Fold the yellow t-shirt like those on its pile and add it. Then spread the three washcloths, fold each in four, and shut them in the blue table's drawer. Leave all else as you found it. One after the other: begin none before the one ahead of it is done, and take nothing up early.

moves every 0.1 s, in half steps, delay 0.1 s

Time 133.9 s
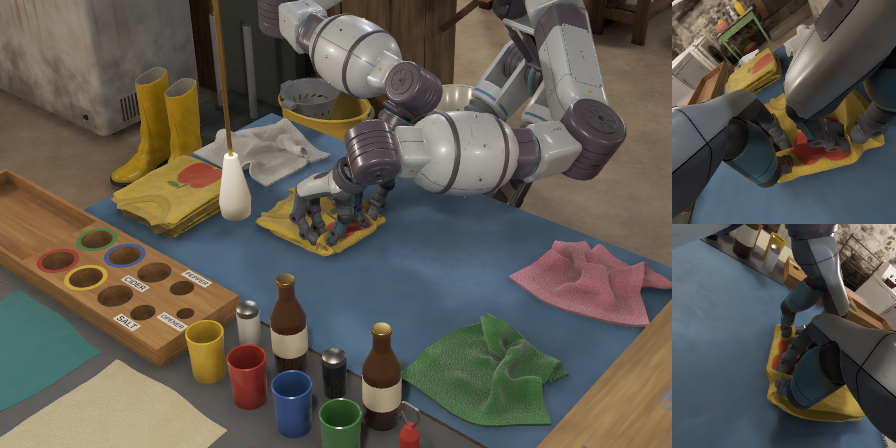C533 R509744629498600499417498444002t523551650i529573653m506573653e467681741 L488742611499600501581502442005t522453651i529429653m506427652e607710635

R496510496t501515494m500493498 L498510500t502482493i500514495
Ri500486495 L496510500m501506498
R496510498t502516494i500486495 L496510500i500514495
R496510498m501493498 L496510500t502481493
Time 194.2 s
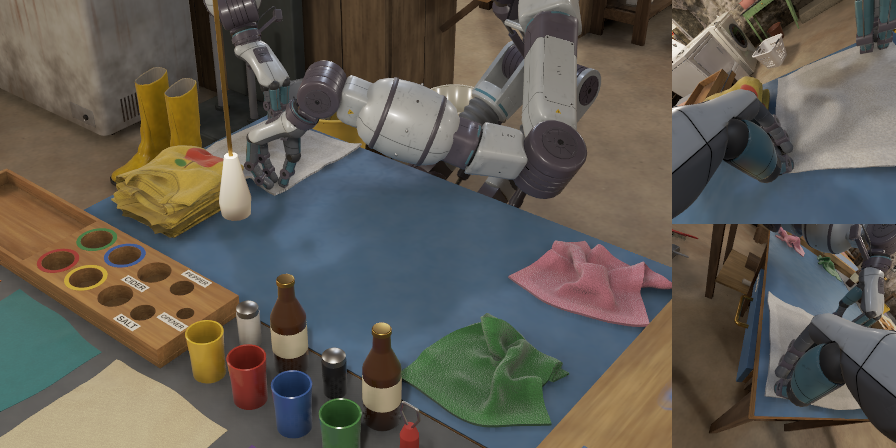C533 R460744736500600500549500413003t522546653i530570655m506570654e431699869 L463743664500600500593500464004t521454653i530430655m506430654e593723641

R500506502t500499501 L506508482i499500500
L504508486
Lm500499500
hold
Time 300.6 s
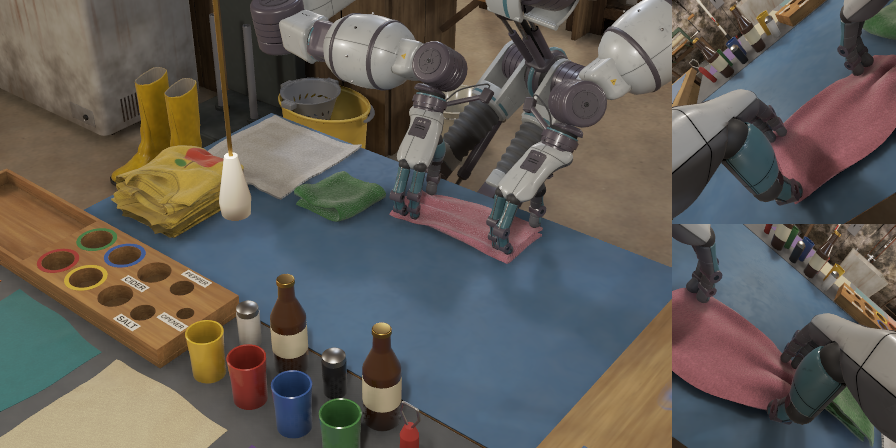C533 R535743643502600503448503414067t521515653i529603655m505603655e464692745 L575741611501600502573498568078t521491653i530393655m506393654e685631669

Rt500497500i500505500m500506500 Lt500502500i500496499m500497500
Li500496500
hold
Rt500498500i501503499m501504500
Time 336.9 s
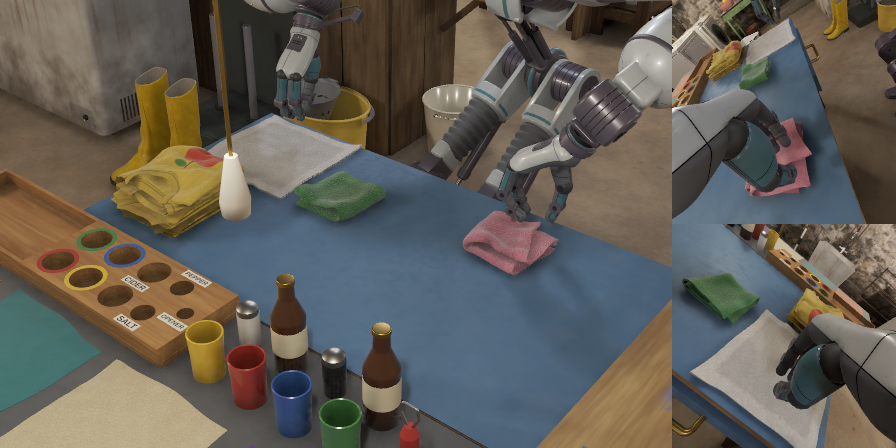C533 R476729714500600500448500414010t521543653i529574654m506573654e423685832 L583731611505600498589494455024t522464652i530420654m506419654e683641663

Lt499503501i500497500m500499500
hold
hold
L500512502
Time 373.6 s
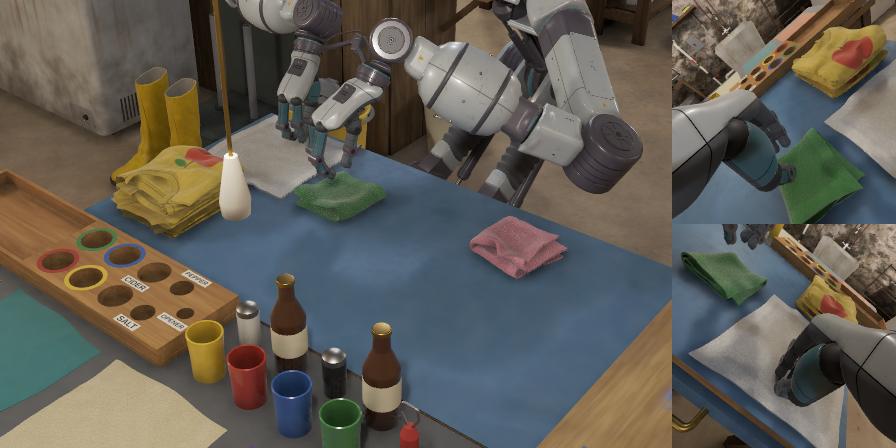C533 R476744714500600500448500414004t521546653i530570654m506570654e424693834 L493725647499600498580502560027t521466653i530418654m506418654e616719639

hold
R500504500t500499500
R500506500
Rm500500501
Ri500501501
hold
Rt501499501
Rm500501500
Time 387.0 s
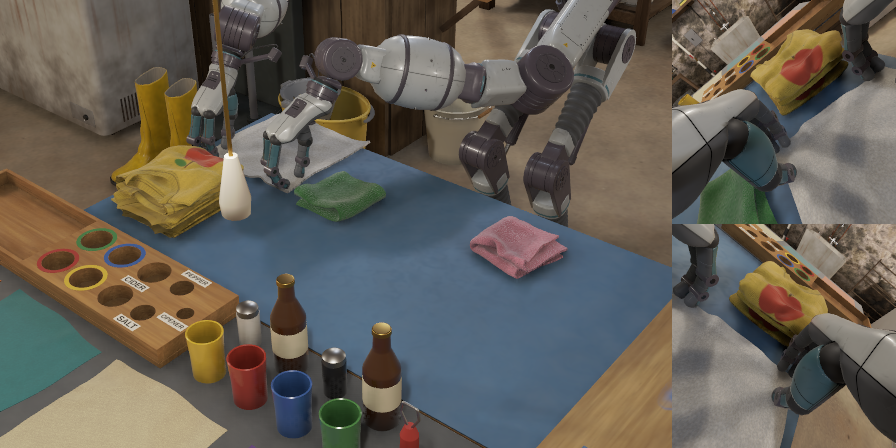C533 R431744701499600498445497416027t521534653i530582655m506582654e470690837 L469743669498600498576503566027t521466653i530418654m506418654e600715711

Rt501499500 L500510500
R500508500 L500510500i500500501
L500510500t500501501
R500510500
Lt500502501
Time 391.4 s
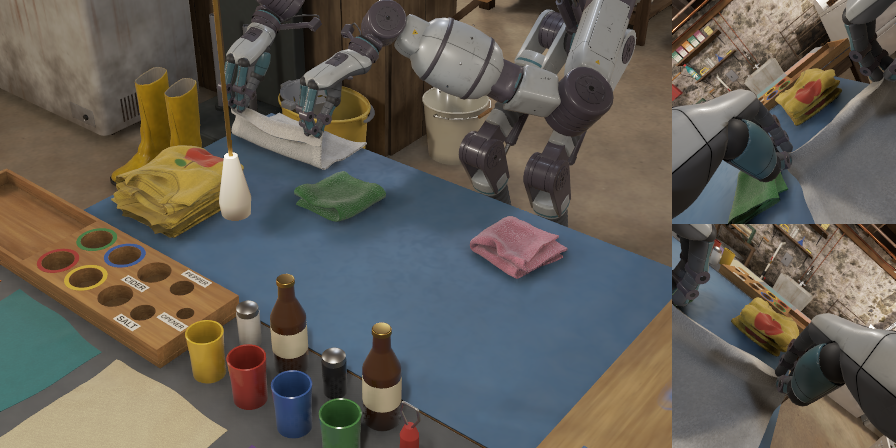C533 R446726719478594476449467421000t522553650i530570654m506567653e464689871 L485725686478594475572533561000t522448651i530430654m506433652e624727704

R533518541490500510500 L535518537488500510500
R531526537488498510500 L531524535488500510500
R527536533488500510500 L529534531490500510500
R525540529488500512500 L525538529490500510500
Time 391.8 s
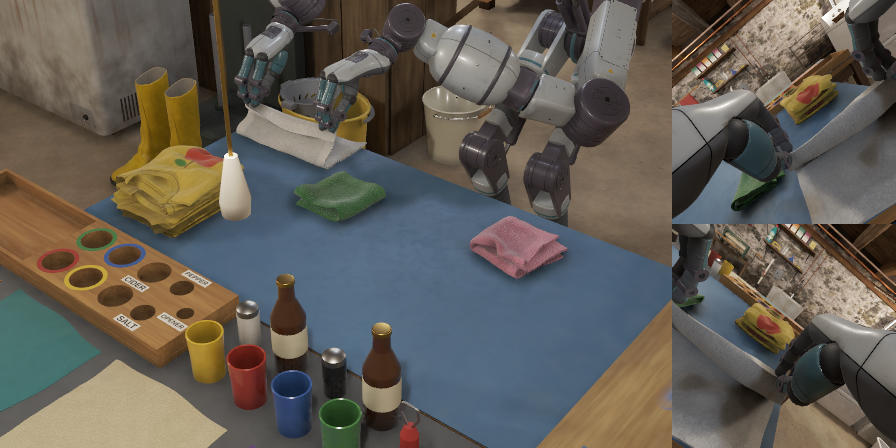C533 R453730727471590467452456424000t522553650i530570654m506568653e465695882 L492728693471590467569544558000t522448651i530430654m506432652e633735705

R522544522490500512500 L522542522488500510500e540534509
R514542518490500510500 L516540516490500510500
R508536510492500508500 L510534510492502508500
R504530506494500506500 L506526506494500506500
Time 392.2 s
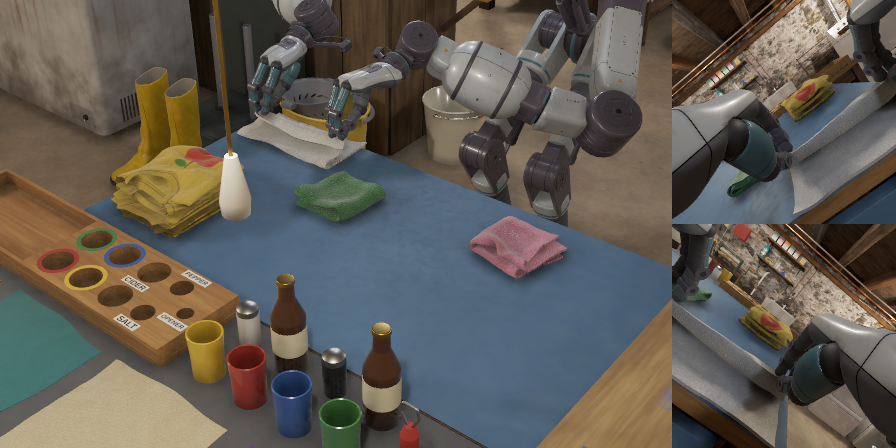C533 R457738732464584460455447428000t522553650i530571654m506568653e467703888 L496737698465584460566553554000t522448651i530430654m506432652e640742708

R504518502 L504516502
hold
R500500500
hold
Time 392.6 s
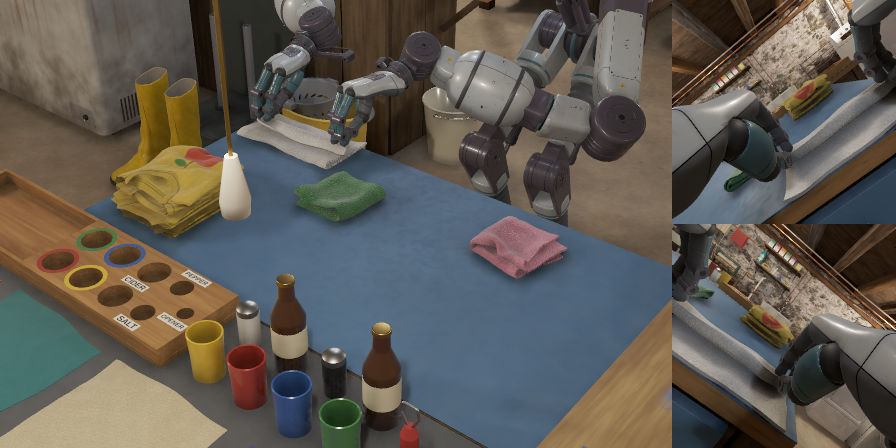C533 R457741732463583458456444429000t522553650i530571654m506568653e467704888 L497739698463583458565555553000t522448651i530430654m506432652e642744709

hold
R502502502 L502500502
R504500506t502518493 L504500504m501503499
Rt502512496i499487496m500497499 Lt502487495i500513495m500502500
R500500502t500500501i500495498m500501500 Lt501500500i500504499m500497502
Rt500489502i500503500m500506501e498492500 L500500500t500510502i500496500m500493502
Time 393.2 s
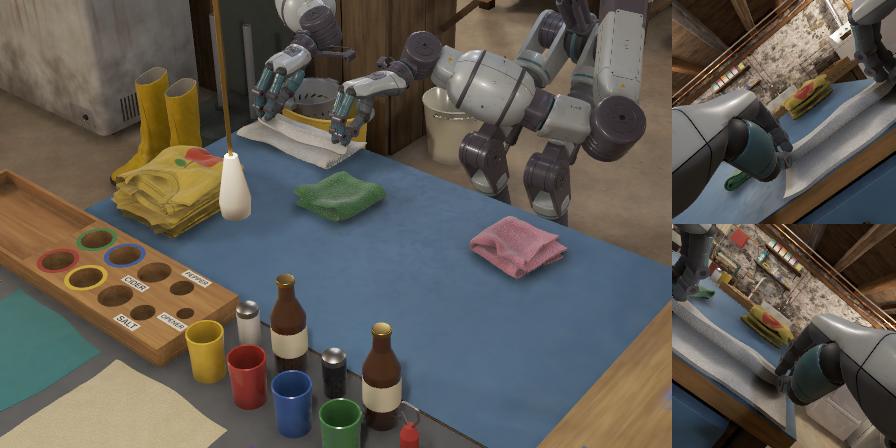C533 R458741733463583458456444429000t522553651i530571655m506568653e467704889 L497739698463583458565555553000t522448651i530430654m506432652e642744709

Rt500488502i500504500m500507501 Lt499511502i499496500m500492502
Rt500488502i500506501 Lt500511502i500495500
Rt500495501 Lt500505501i500498500
Rt500499500i500501500 Lt500501500m500501500
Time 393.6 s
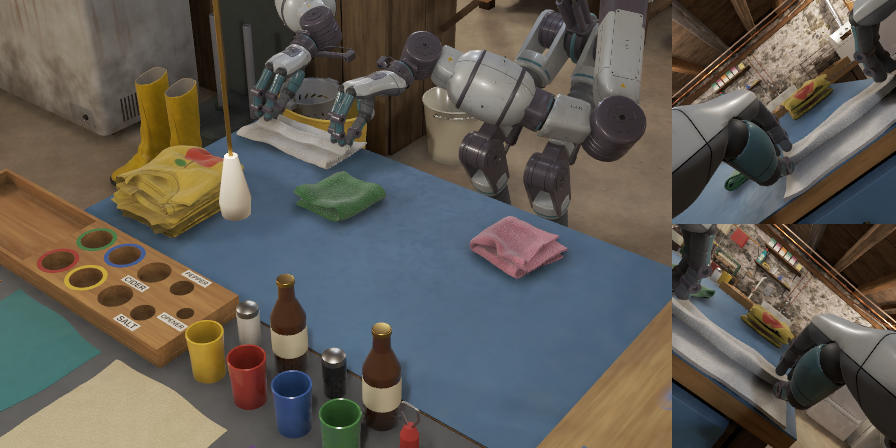C533 R458741733463583458456445429014t522540653i530575655m506575654e467703889 L497739698463583458565555553014t521459653i530425654m506425654e642744709

Rt499500500i500501500m500501500 Lt500501500i500498500m500499500
R500498500t500499500i500502500m500502500 L500498500m500498500
R500496500i500501500 L500496500t500502500
R502492500t500497500i500503500m500504500 L502492502t500503500i500497500m500497500
R504488502m500503500 L504490502
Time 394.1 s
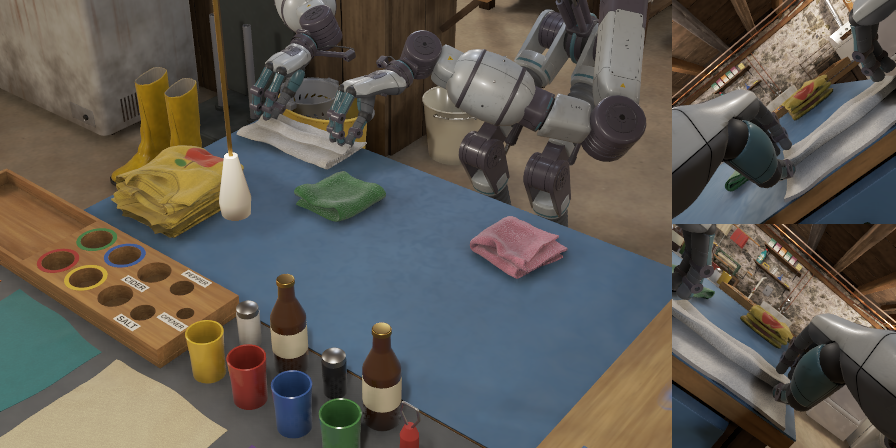C533 R458740733463583458456444429018t521539653i530577655m506577654e467703889 L497738699463583458565555553019t521461653i530423654m506422654e642744709

R504486504 L504486504
R504484504502500498500 L504484504500500498500
R500474502508500492500 L500474500508500492500
R496464496516500484500t500502500i500498500m500498500 L494466496516500484500t500498500m500502500e468460481
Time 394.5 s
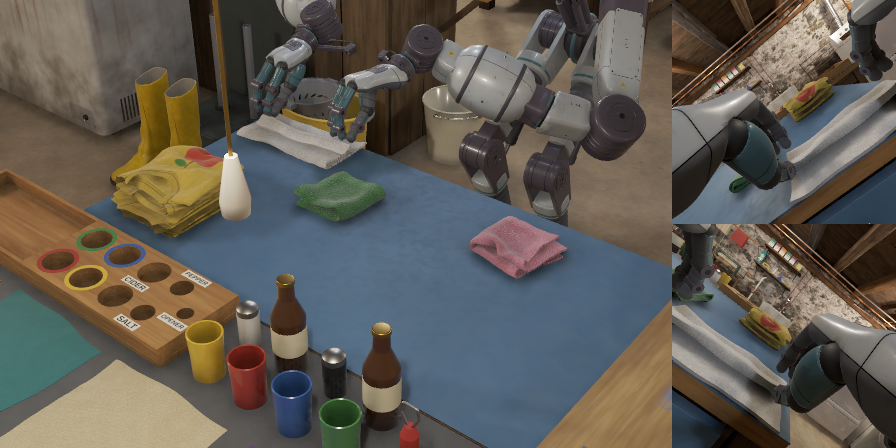C533 R458736734464585460455447428022t521537653i530579655m506579654e466701889 L498735699465585460566553554022t521463653i530421654m506421654e640742708

R492462486522498478500t500504499i500497499m500499500 L488462490522500480500m500501500e454448479
R490466480525498477500t501508498i500495498m500498499 L482466488525500477500t501493498i500503499m500502499
R487472474525500477500t500502500i500498500m500498500 L474474483525500477500t500498500i500502500m500502500
R483480468524500479500t500502500i500499500m500499500e491462438 L470480477524500479500t500497500i500503500m500504500
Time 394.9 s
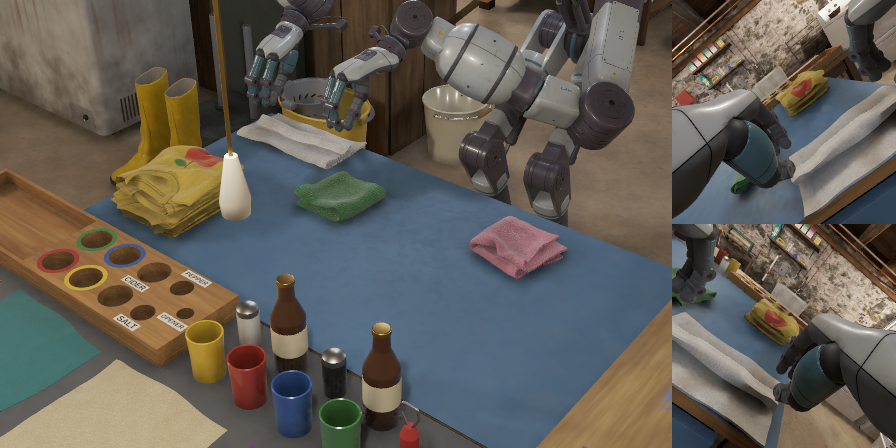C533 R457730731479595476449468420013t522543652i530575654m506577654e464692880 L495728697479595475572532561015t522458652i530423654m506423654e629731704

R477488465524500479500t501508498i500495499m500497499e493464434 L469490471524500479500i500502501
R475494469522500478500t500500501i500499500m500498500 L473494471522500480500i500503500
R484498482514500486500t499500500m500499500 L484498482512500486500i499500500
Rt500508498i500495499m500497500 L494498494504500496500t500494498i500504499m500503499
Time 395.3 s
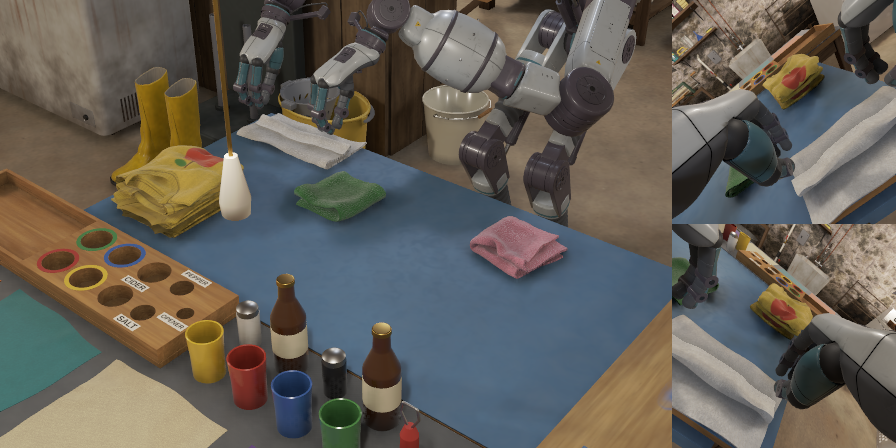C533 R453729725492599491446489417010t522544653i530573654m506575654e463686868 L490727693492599491576512564012t522458653i530425654m506426654e619724704

Rt500499501i500500501m500499501 Lt500501500i500500501m500501500
Rt501504499i500498499m500499499 Lt500499500i500501500
Rt500494502i500503501m500500501 Lt501494499i500504499m500502500
Lt500502501i500501500m500499501
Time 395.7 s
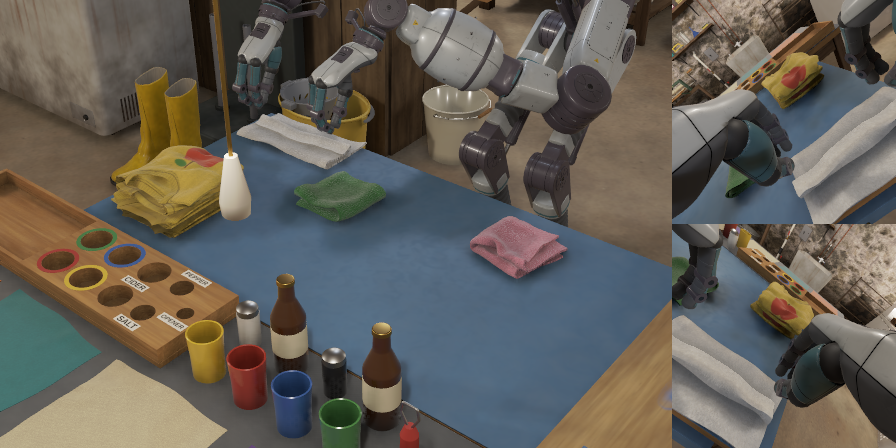C533 R453728725492599491446488417005t522547652i530571654m506574654e463686868 L490726693492599491575512565007t522455652i530427654m506428654e619724704

Rm500500501 Lt500501500i500501500m500499500
R500502500 L500502500t499504501i500498501
Lm500499500
hold
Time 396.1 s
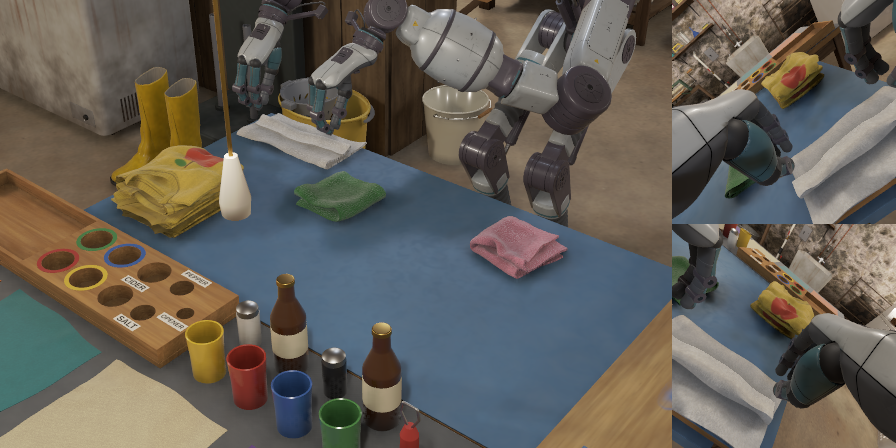C533 R453728725492599491446488417010t522543653i530573654m506574655e463686868 L490727693492599491575512565010t521457653i530427655m506427654e619724704

hold
R492508486504500494500t500501500i500499500m500499500 L488506492504500494500i500501500
R485514474510500490500t500502500m500498500 L478516484510500488500t500495499i500504499m500502499
R481524470516502486500m500499500 L472526481516500484500t500498500i500503500m500503500
R485534474518502484500t500507498i500497499m500498499 L476532483516500484500t501494499i500504499m500502500
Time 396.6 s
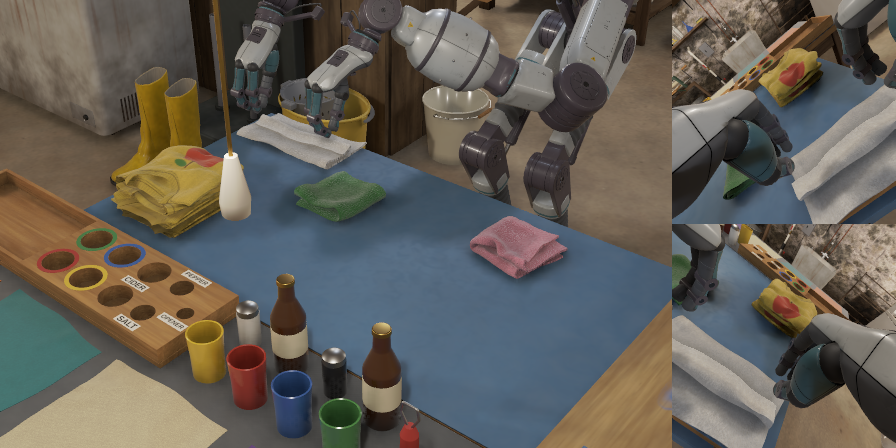C533 R451730722497600496446495416007t522544653i530572654m506572655e464686860 L488729691498600496576504565006t521455653i530429654m506428654e613722706

R492538486512500490500t500501500i500501500m500499500 L486536492510498490500t500502501i500500501m500500501
R498538496506500496500i500499500m500498500e502506486 L496540498504498496500t500499500i500501500m500501500
R500538500t500499500i500501500m501500500 L500538500502500498500t500496499i500504499m500502499
R500532500500500500500t500505498i500497499m500498499 L500532500t500501500i500501500m500501500e506508502
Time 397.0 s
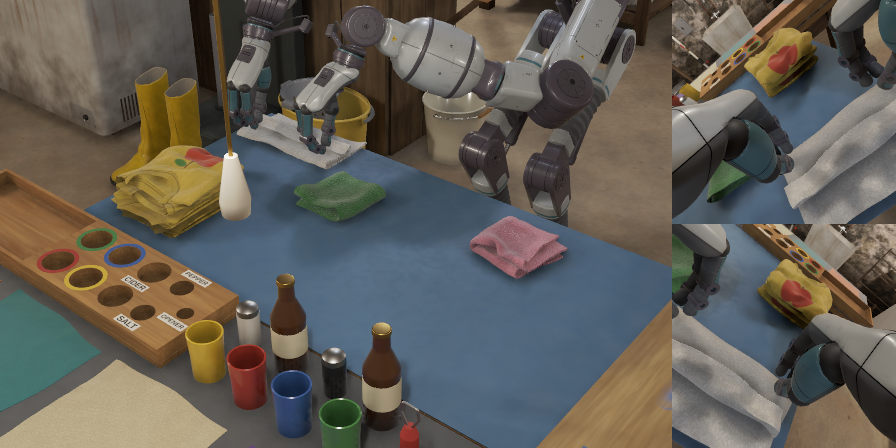C533 R450738719503600505445506417004t522547653i530572654m506571655e465687855 L485736689504600503575495565004t522454653i530430655m506429655e610722708

R500522500t500499500i500499500m500499500 L500520500t500501501i500498500
R500506500500500500500i500499501 L500506500500500500500
hold
Rt500501500m500499500
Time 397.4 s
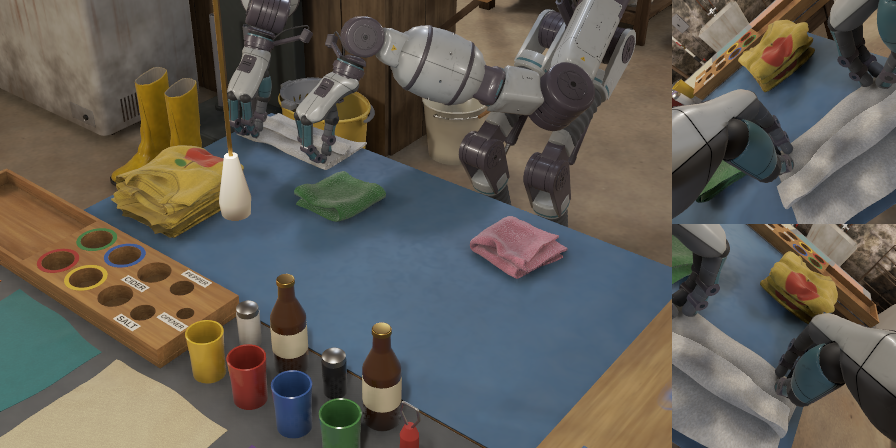C533 R450742719504600505445506417003t522547653i530571655m506570654e465689854 L485741689505600504576494565004t521454653i530430654m506430655e611723708

Rt500506498i500497498m500497499
hold
R500498500t500503499i500499499
Rm500501500 L500498500
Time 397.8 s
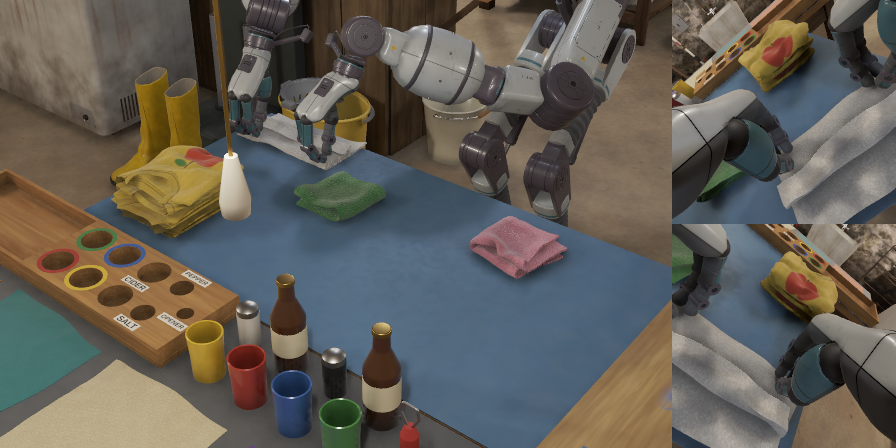C533 R450742719504600505445506417000t522551651i530568653m506567654e465689855 L485741689505600504576494565004t521454653i530429654m506430655e611723708

Rt500501500m500501500
Rt500495502i500502501m500503501
hold
hold
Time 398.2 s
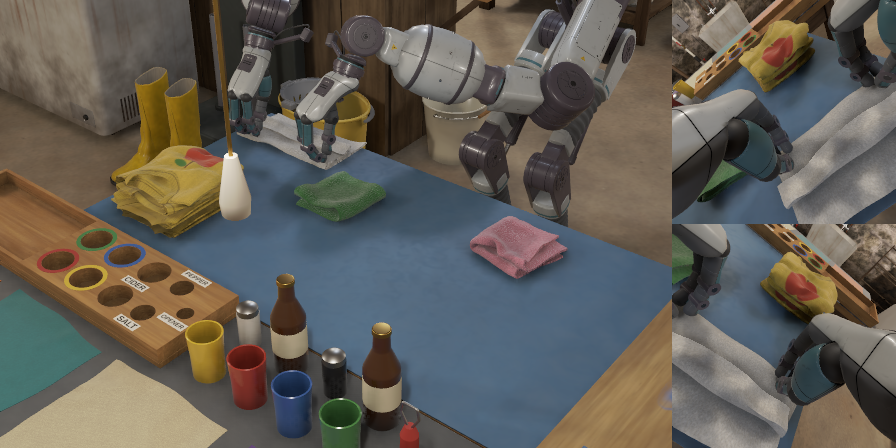C533 R450742719504600505445506417000t521549652i530569654m506569654e465689855 L485741689505600504576494565004t521454653i530429654m506430655e611723708

hold
hold
R500502500 L500502500
R500504500 L500504500
R500504500 L500506500
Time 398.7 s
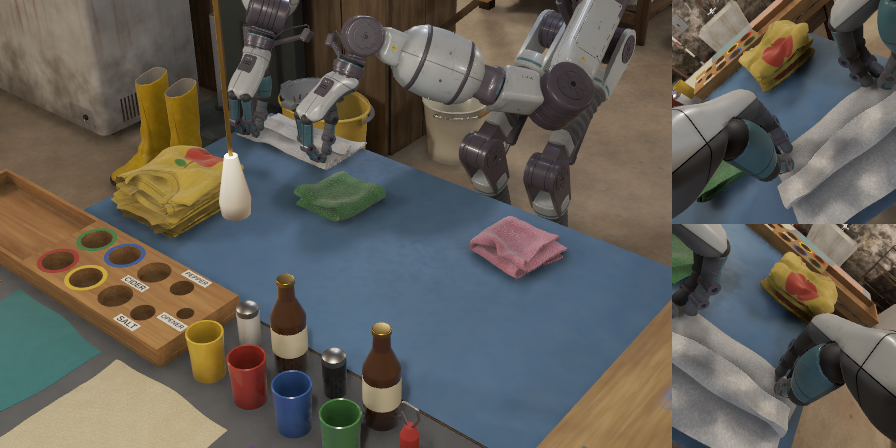C533 R450742719504600505445506417003t521546653i530570654m506570655e465689855 L485741689505600504576494565004t521454653i530429654m506430655e611723708

R500504500 L500506500
R500506500
R500506500 L500504500
R500506500 L500506500
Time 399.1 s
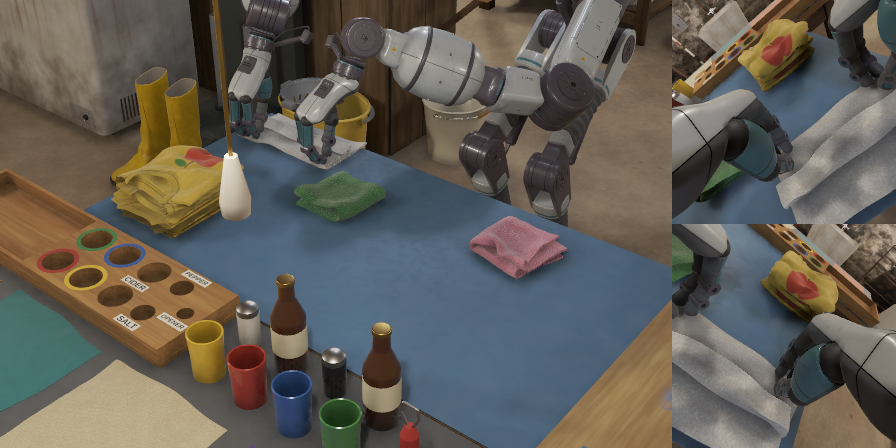C533 R450743720503600505445506417003t521546653i530570654m506570654e465689855 L485742689505600504576494565004t521454653i530429654m506430655e611724708

R500506500 L500508500
Lt500501500
Ri500500501 L500506500
Rt500499500 Li500500501
R500506500
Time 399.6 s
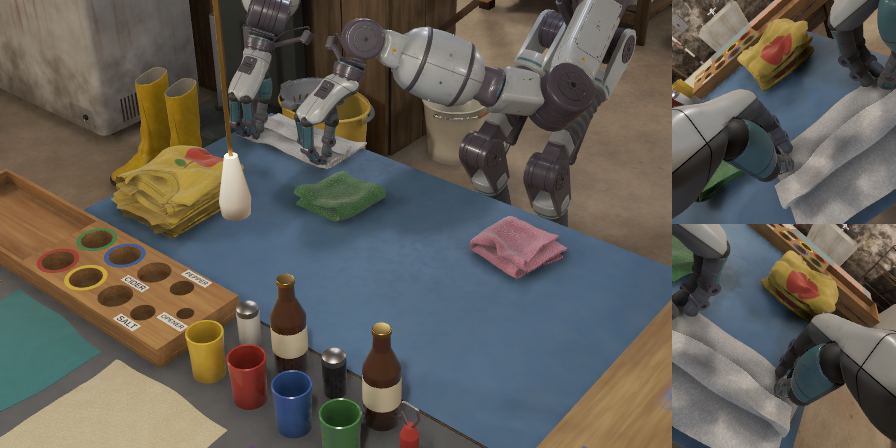C533 R450743720503600505445506417003t521546653i530570655m506570654e465689855 L485742689505600504576494565004t521454653i530430654m506430654e611724708

Rm500501500 Lt500501500
Lm500499500
Ri500501500
R500506502t500496500i499504500m500504501 L502506502t500504500i501497500m500496501
R502506504t500498500i499503500m500502501 L504506502t500502500i501499500m500498501
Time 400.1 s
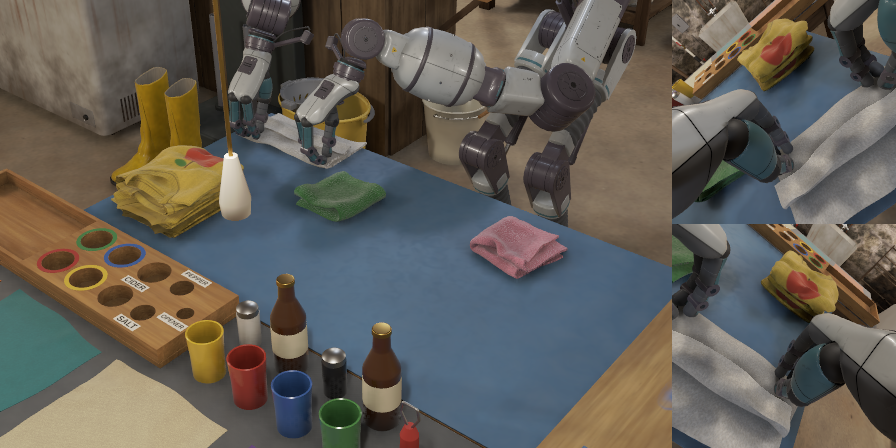C533 R450743720503600505445506417004t521546653i530570655m506571654e465689855 L485742690505600504576494565005t521455653i530430655m506429654e612724708

R504506506t500494500i500506500m500506501 L506506504t500506500i500495499m500495500
R504506506t500496500i500504500m500504501 L506506504t500503500i500497499m500497500
R502506506t500492500i500507500m500507500 L506506504t500507500i500494499m500493500
R502506504t500494500i500504500m500505500 L504506504i500495500m500494501
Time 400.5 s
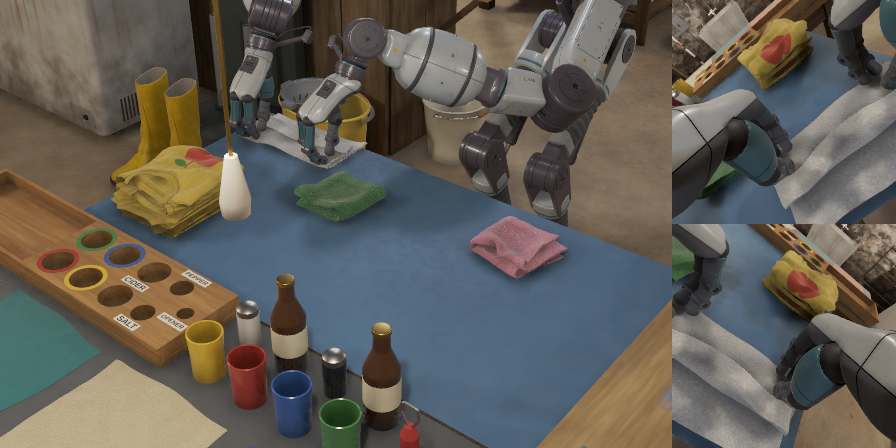C533 R451743721503600505445506417013t521541653i529576654m506575654e465689856 L487742690505600504576494565012t521458653i530426654m506425654e612725708

R504506506t500491500i500507500m500508500 L504506504t500510500i500492500m500491501
Ri501506500 L504506502500500500500i500493500m500492501
R502506504t500490500i501509499m500509500 L504506502t500510500i500490500m500489501
R504506504i501508500m500509501 L504504502t500509500i500491501m500490501
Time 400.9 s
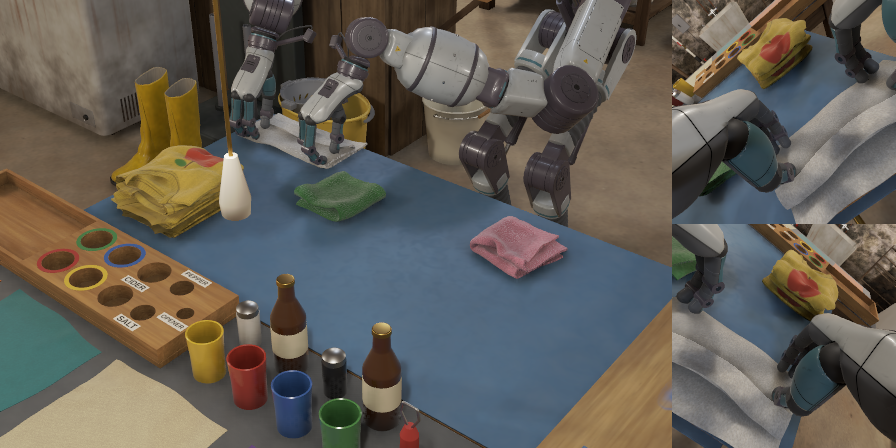C533 R452743722503600505445506417028t521533652i530582654m506582654e465690857 L488742691504600503576494565028t521467652i530418653m506418654e613726708

R504504506t500490500i500510500m500511501 L504504502t500511500i500489501m500488501
R504504504500500500500t500491500i500509500m500511501 L504506502t500509500i499490501m500489501
R502504504t500492500i500508500m500510500 L504506502t500508501i499491501m500490501
R502504504t500495500i500509500m500508500 L504506502t500505500i499492500m500491501
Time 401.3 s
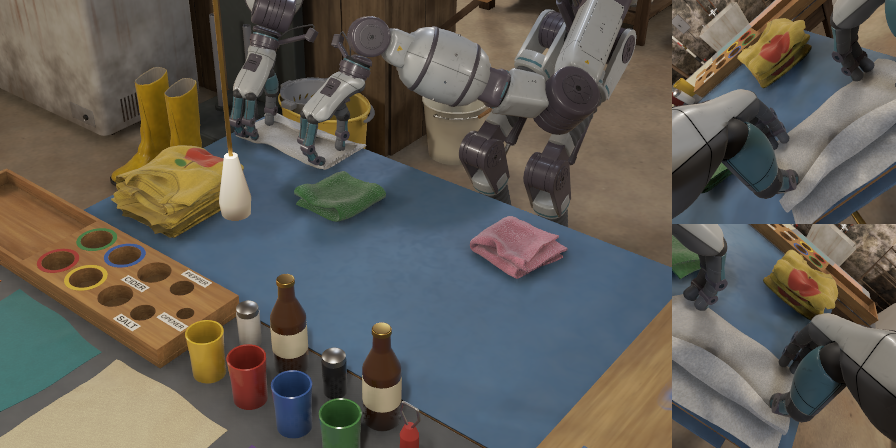C533 R453743723503600504445505417049t521523652i530593654m506592654e465690858 L489742692504600503576495565050t521478653i529408654m506408654e614726708

R502506504500500500500t500501501i500500501m500500501 L504506502t500498501i500500501m500500501
R502504504t500506501i500499501m500500501 L504506502500500500500t500494500i501502500m500501500
R502504504t501512499i500493500m500497500 L504506502t500497500i501501500m500500501
R502506506500500500500t501515498i500492499m500496499 L504506504t500494500i500503500m500501500
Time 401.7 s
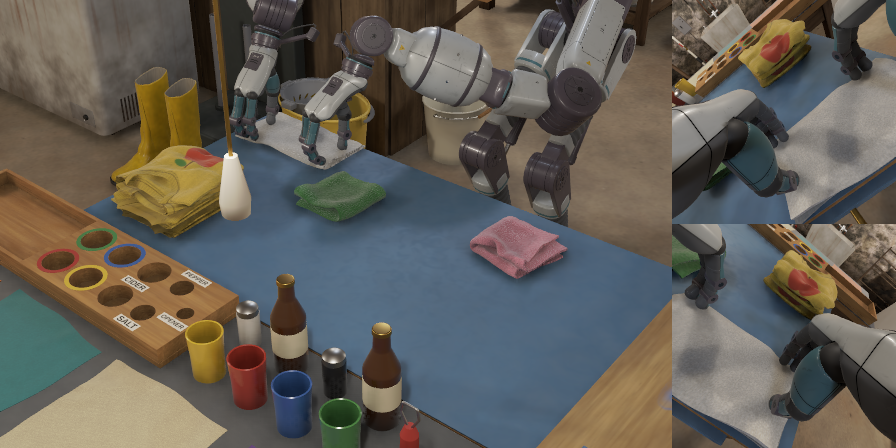C533 R453743724503600504445505417047t521527653i530594654m506594654e465690860 L489742693504600503576495565049t521476653i530406655m506406654e615727708

R504506506t501509498i500494499m500497499 L506506504500500500500t500497500i500502500
R504504506t500499500i500499500m500499500 L506506504t501500500i500501500m500501500
R504504504500498500500t499487501i500506501m500504501 L506506504t500508500i500496500m500496500
R502504504t499490502i500503501m500500501 L504506504502500500500t500504500i500501500m500501500
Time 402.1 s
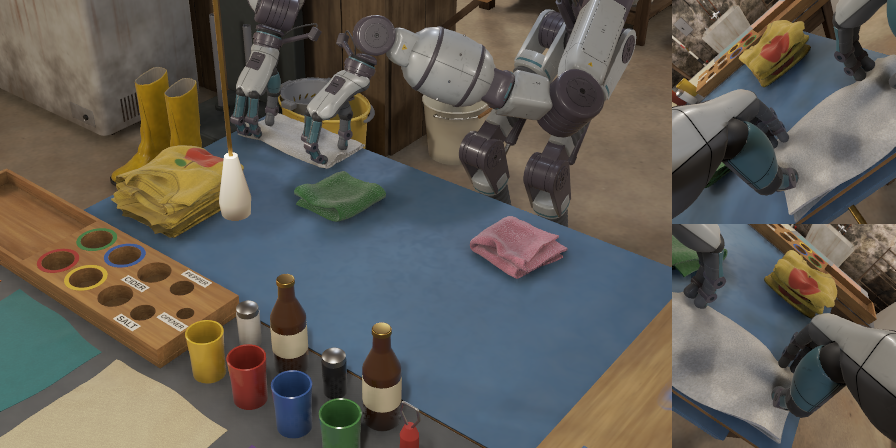C533 R454744725502600504445504417036t522533652i530589654m506591653e464690861 L490742694503600502576496565047t522474653i530407655m506407654e616727707

R502504506500500500500t499488502i500506501m500503502 L504506504t500506500i500498500m500498500
R504504506t500493501i500503500m500501501 L506506504
R504504506t500491500i499506500m500505501 L506506504t500507500i500494500m500495501
R502506504500500500500t500496500i499502500m500502500 L506506504500500500500t499504500i500498500m500498501
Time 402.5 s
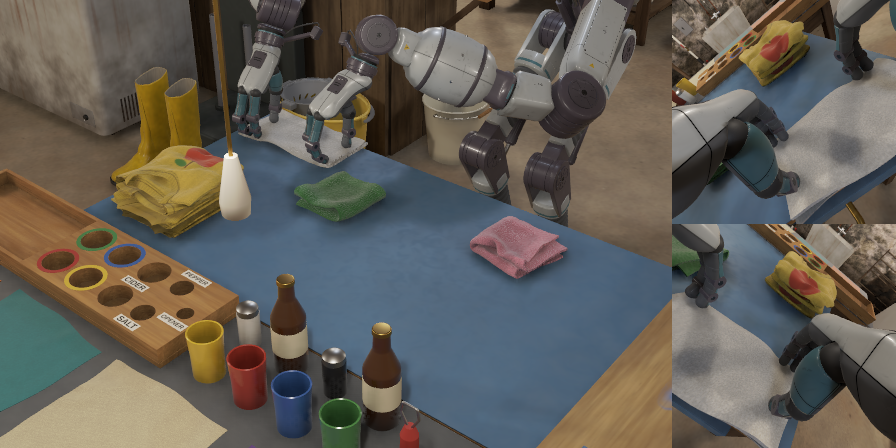C533 R455743726502600503445504416054t521520653i530595655m506594655e464690863 L491742695503600503576496565057t522480653i530403655m506403654e618728707

R502506504t500494500i500504500m500505500 L506506502t499507500i500495500m500495501
R504504506i500503500 L504506502t500504500i500497500
R504504506t501492499i500507500m500508500 L504506504t500507500i500494500m500493500
R502506506t501495499i500504500m500505500 L504506504t500504500i500496500m499495500
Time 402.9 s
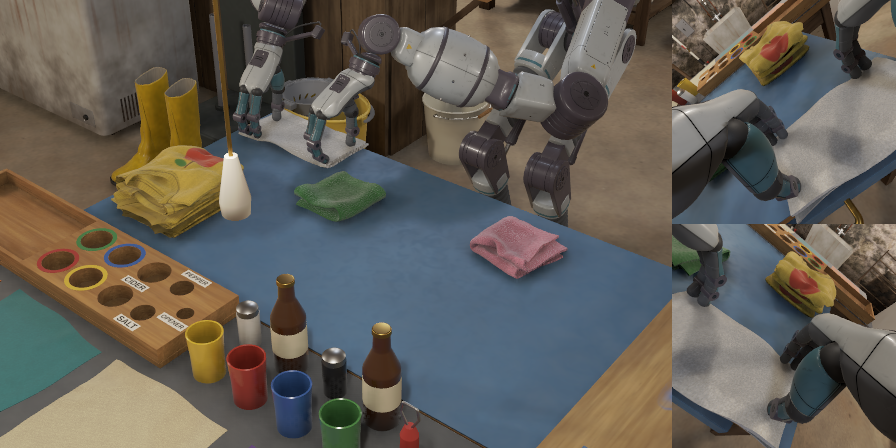C533 R455743727502600503445503416064t521516653i530600655m506599654e464690864 L492742696502600502576497565067t521486653i530399655m506399655e619729707

R502504504t501492499i500507500m500508500 L504506502t500507500i500493500m499493500
Rt500495500 L502504500t500505500
R500498500t500493500i500507499m500509500 L502500500t500507500i500492500m500491500
R500492500t500491500i500509499m500512500 L500492500t501509499i500490499m500489500
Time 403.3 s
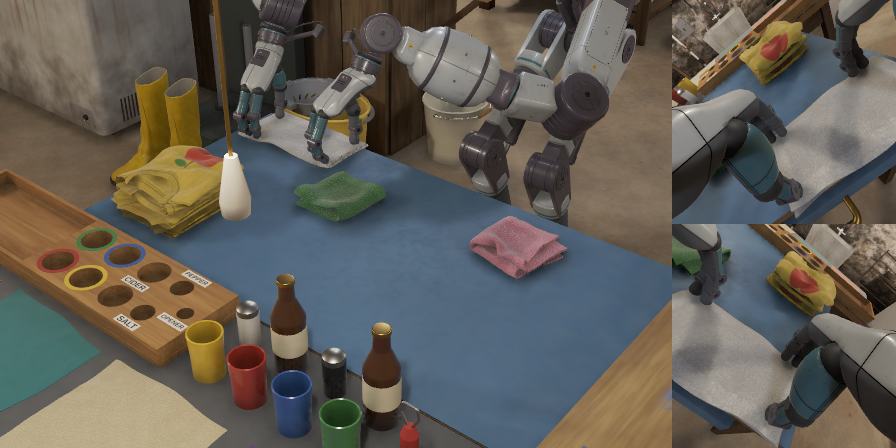C533 R456743728502600503445503416078t522508653i530607654m506606654e464690864 L493742696502600502576497565079t521493653i530393655m505393654e619729707

R502480500t500488500i500511500m500515500 L500480500t501506500i500489499m500487500
R502466502t500496500i500504500m500506500e498480502 L500466500t500502500i500493499
R500456502t500502500i500499500m500498500e498476500 L500458500t500498500i500501500m500501500
R500452500i500496500m500494500e498478498 L500454502t500498500i500505501m501506500
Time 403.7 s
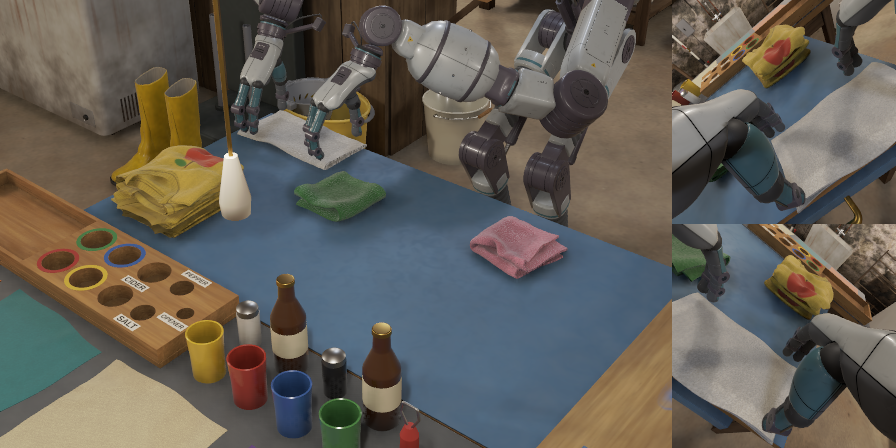C533 R456737728502600503445503416094t522501653i530614654m506617654e464687865 L493735696502600502576497565095t521498653i530383654m505381654e617726706

R500462498e498484498 L500462500
R500470498 L500470498
R500484500 L500484498m500501500
hold
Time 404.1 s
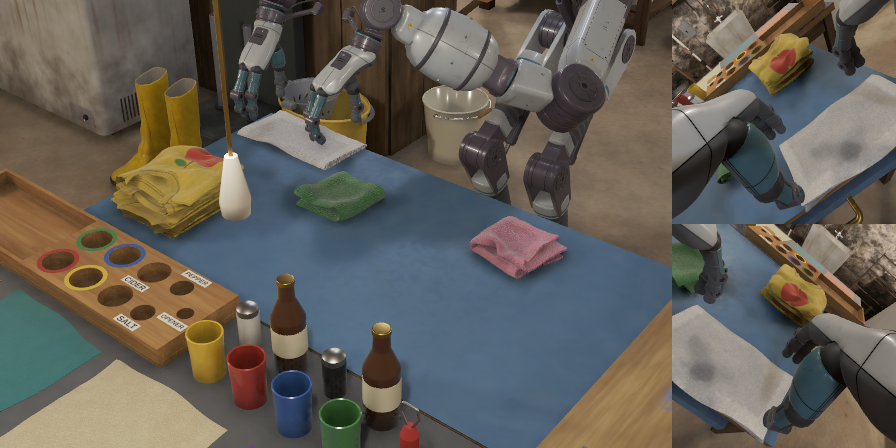C533 R456730728502600503445504416089t522503653i530612654m506613654e463684864 L493729696503600503576496565089t521497653i530388655m506387654e616723705

hold
hold
R502498498498496500500t500502500i500499500m500499500 L506496486
R504496496498490500500t500504500i500497500m500498500 L513492472498498500500i500499500
R508494494498484502500t500504501m500499501 L517486456498498502500e522486482
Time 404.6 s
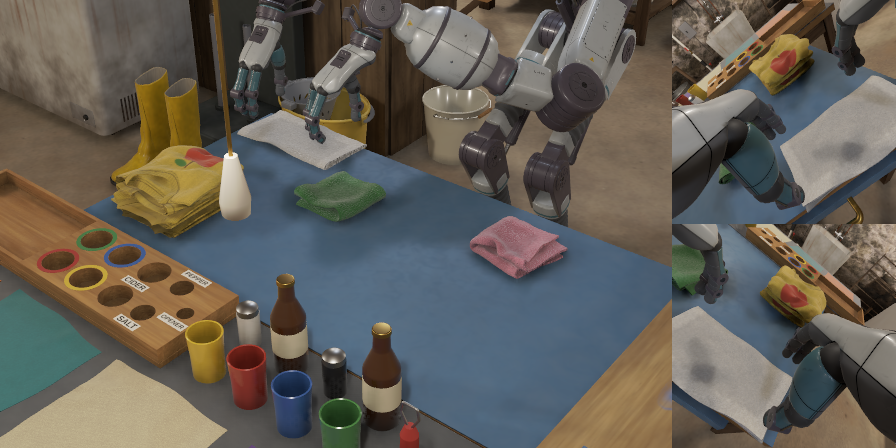C533 R456730728502600502447503415087t522504653i530612654m506612654e463684865 L494728694503600502576496565089t521497653i530388655m506387654e617722705

R510494492498480502500t500509501i500494501m500497500 L521484446498498502500t500501500m500499500
R512494490498478500500t499503500i500496500m500497500 L525482439498496502500
R514496488498476500500t499503500i500496500m500495500 L523486439498496502500
R516498488498474500500t500501500i500497500m500495500 L521486440498498502500t500501500i500499500m500499500
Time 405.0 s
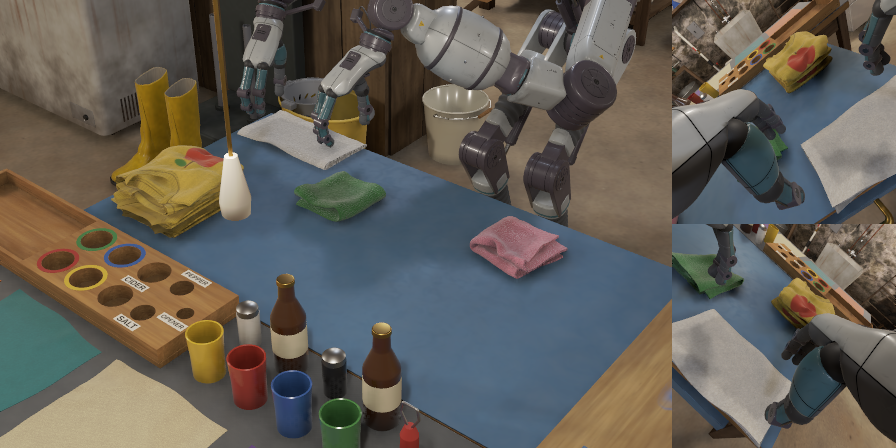C533 R458728726501600501461501408076t522511653i530606654m506609654e464685864 L499725683501600501574499567090t521497653i530387655m506387654e622719701

R518498486498474500500t500504500i500497500m500499500 L521488442498498502500
R520498484498472500500t501513500i500491500m500497500e500496492 L519490446t500502500i500498500m500498500
R522500482498470500500t500501500i500497500m500497500 L517492448500498500500t500501500i500499500m500499500
R522500480500470500500t500501500i500498500m500495500 L517492448t500502500i500498500m500498500
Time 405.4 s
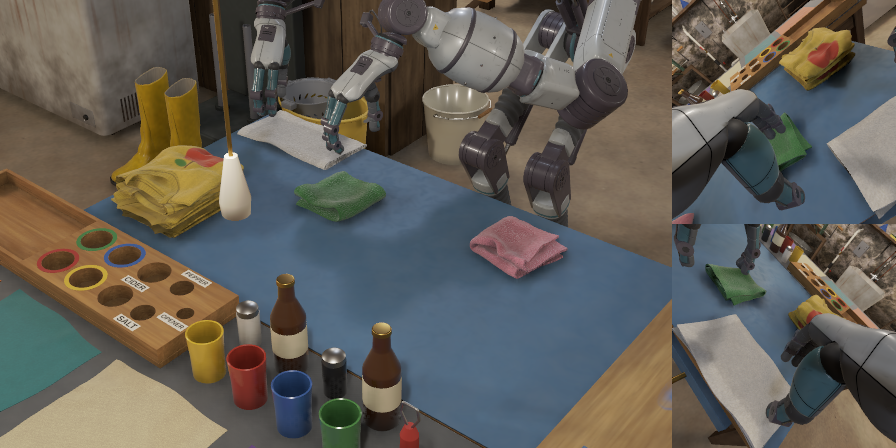C533 R463728723500600500481500402064t522518653i529600654m506605654e464685862 L503722671500600500573500568093t521498653i530385655m506385654e626717699

R524502479500470500500t500501500i500498500m500499500 L515492450500498500500i500499500m500499500
R527502477500470500500t500511499i500492500m500498500 L515492452t500503500i500498500m500498500e514484490
R529502475500470500500t500501500i500497500m500497500 L513492454498498500500t500501500i500499500m500499500
R529500475500470498500t499500500m500495500 L513494456t500502500i500498500m500498500
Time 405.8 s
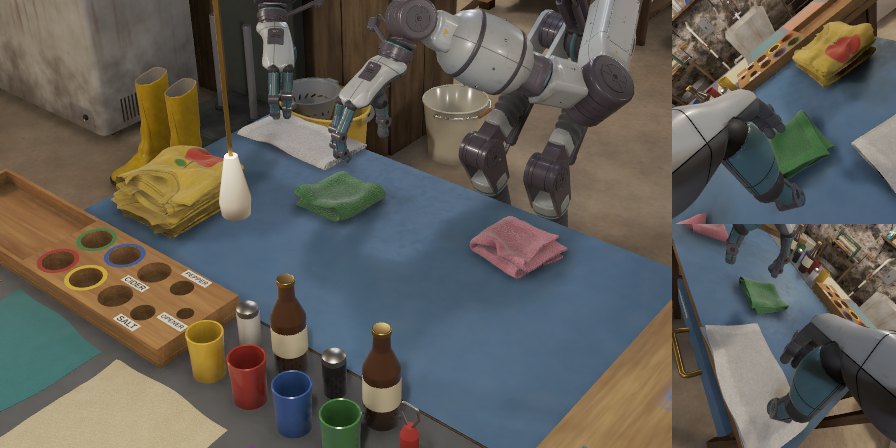C533 R468728718500600500503500400056t522522653i529595655m506602655e465686856 L507720660501600500572499569097t521501653i530384655m506384654e628714697

R531502475500470498500t500499500i501500500m500495500 L513498460500498502500
R531502473500470500500i500499500m500495500 L511496462t500502500i500498500m500497500
R533500471500470500500t500506500i500495500m500499500 L509496466500498500500t500501500m500499500
R531500473500470500500t500501500i500499500m500499500 L509496470t500502500i500498500m500498500
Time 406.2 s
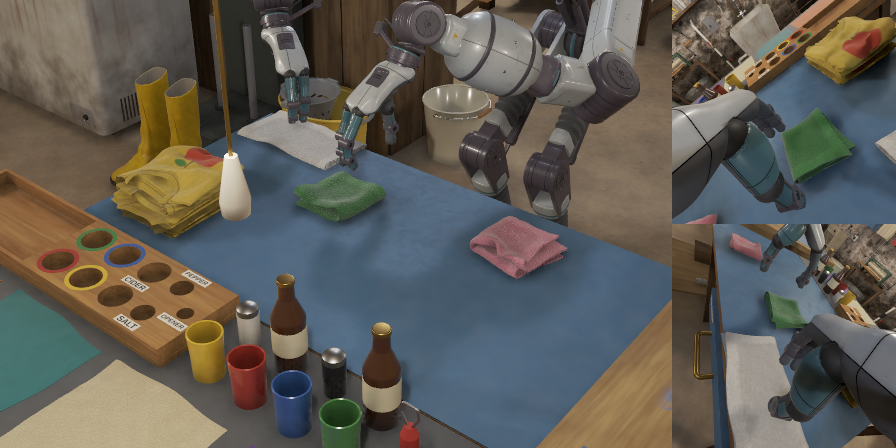C533 R474728714500600500523500403054t521521653i530595655m506596655e466688850 L509720652500600500572500570100t521502653i530382655m506382654e630713696

R531502475500470500500t500503500i500497500m500496500e509500458 L507498474t500501500m500499500
R533504473500470500500t500503500i500497500m500497500 L504500478t500502500i500498500m500498500
R535506469498470498500t501511498i500492499m500496499 L502500482t500501500i500499500
R535512467498470498500t500501500i500498500m500498500 L502500486i500499500m500498500
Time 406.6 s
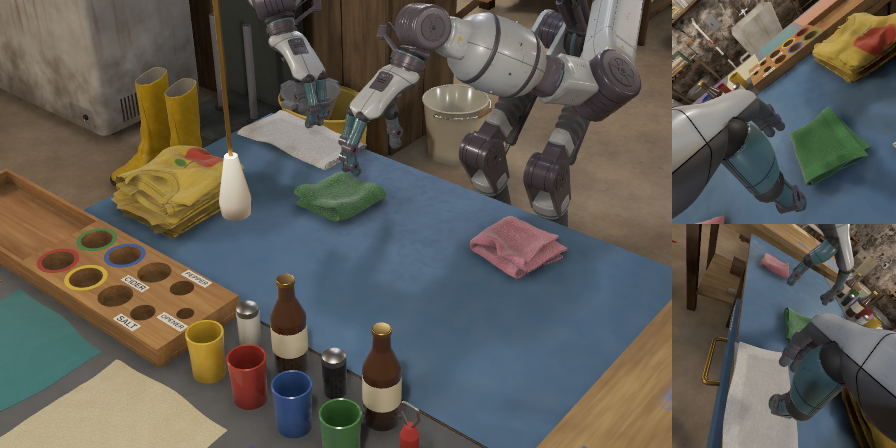C533 R482729707500600499547499412046t522525653i530590654m506593654e469690839 L511719646500600500571500570105t521505653i530379655m506380654e630711695

R535518469498470500500t500501500i500499500m500495500 L502500486
R535522471498470500500t500502500i500498500m500498500 L502500488t500501500i500499500
R531526475500472498500t500499500i500499500 L502500490
R520532480500476498500i500501500 L500500490t501502501i500499500m500499500
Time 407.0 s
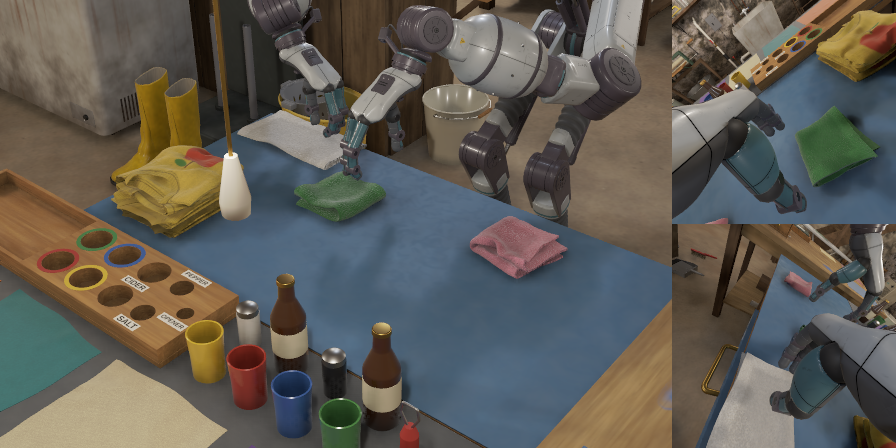C533 R490733700501600498566498425038t522529653i530587654m506589654e473694828 L512719643500600500571500570107t521505653i530378655m506379654e630711695

R512538488500482500500t500503500i500498500m500498500e513512476 L500500490t501501501
R504540496500488500500t499499500i500500501m500499500 L500500492t500501500i500499500m500498500
R502534498498494500500t500502500i500499500 L500500496
R500524500500498500500t499499500i500501500m500499500 L500500498m500499500
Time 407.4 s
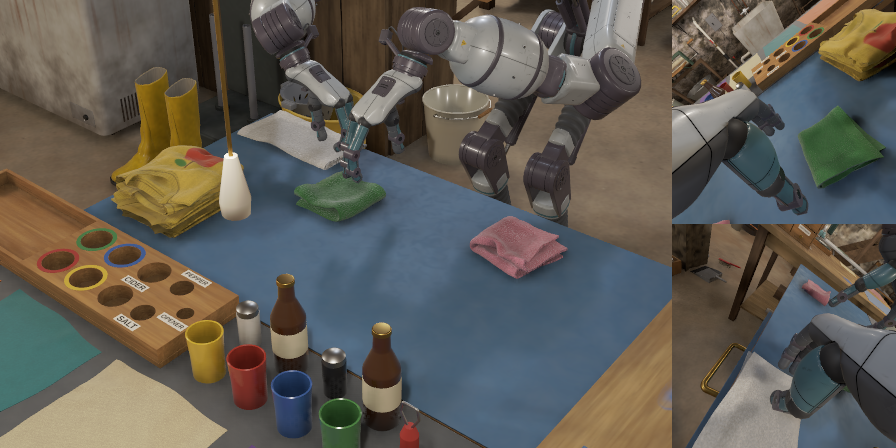C533 R492741698502600498575497434037t522529653i530586655m506588654e476698825 L512719641500600500571500570110t521507653i530377655m506377654e629710695

R500508500t500500501
hold
hold
Rt500499500
